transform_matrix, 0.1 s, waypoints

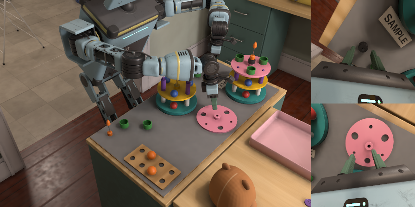R 648 17 86, 17 13 -98, 60 -80 0, 50. L 434 315 60, 0 0 -100, 50 -87 0, 46. Base. Camera 1229 -957 1022, -53 55 -65, 72 69 -1
right matrix: 0.785 0.597 0.168 0.648 0.583 -0.802 0.130 0.017 0.212 -0.004 -0.977 0.086; gripper: 0.050
left matrix: 0.868 0.496 0.000 0.434 0.496 -0.868 -0.002 0.315 -0.001 0.002 -1.000 0.060; gripper: 0.046
base: 0.000 0.000 0.000

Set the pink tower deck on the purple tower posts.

right matrix: 0.791 0.575 0.208 0.668 0.556 -0.818 0.147 0.005 0.255 -0.001 -0.967 0.059
left matrix: 0.870 0.493 0.001 0.434 0.493 -0.870 -0.002 0.315 0.000 0.002 -1.000 0.060
base: 0.000 0.000 0.001
